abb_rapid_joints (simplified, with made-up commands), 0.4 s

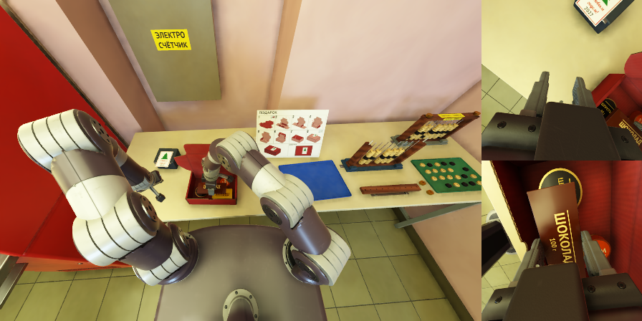R joints -44 53 15 82 12 25 -57, 387 151 90, 0 12 -99, 100 0 0, 58. L joints 35 10 36 121 -2 -16 1, 359 399 195, 39 26 -88, 56 -83 0, 38. Torso joints 787. Base. Head 0 54. Camera 14 3 853, 58 0 -81, 0 -100 0
T_ROB_R: MoveAbsJ [-43.5,53.3,15.1,82.4,12.4,24.7,-57.5], v10, fine, tool0;
T_ROB_R: g_MoveTo 57.7;
T_ROB_L: MoveAbsJ [35.2,10.3,36.5,121.3,-1.8,-16.3,1.0], v10, fine, tool0;
T_ROB_L: g_MoveTo 38.3;
Set_torso [787.5];
Set_base [0.0,0.0,0.0];
Set_head [0.0,54.4];

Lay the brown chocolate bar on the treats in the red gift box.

T_ROB_R: MoveAbsJ [-44.1,60.4,16.2,77.0,14.7,21.3,-59.7], v150, fine, tool0;
T_ROB_R: g_MoveTo 70.7;
T_ROB_L: MoveAbsJ [35.3,10.2,36.5,121.4,-2.0,-16.3,1.2], v10, fine, tool0;
